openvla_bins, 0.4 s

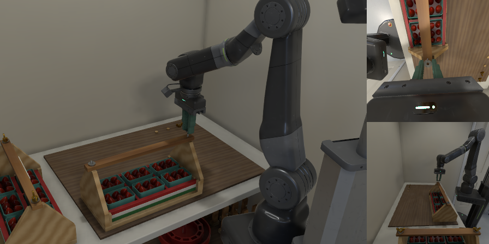R 16 20 1313, -5 89 45, -57 -40 72, 21. Base. Camera 834, 5 -89 -45

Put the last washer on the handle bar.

127 135 132 128 128 128 27 128 128 128
